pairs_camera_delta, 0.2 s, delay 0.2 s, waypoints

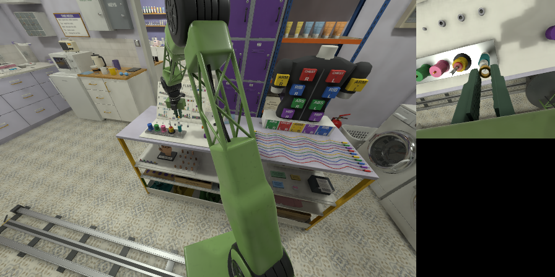R -193 -140 933, 3 67 74, 98 13 -16, 17. Base. Head -16 40. Camera 1495, 0 -77 -64

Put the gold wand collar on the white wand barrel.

position x=-8 y=+12 z=+2 rotation rx=+0.0 ry=+0.1 rz=+0.0 grip=-4 | base forward=+0 left=+0 turn_left=+0.0 | head pan=-0.1 tilt=+0.0
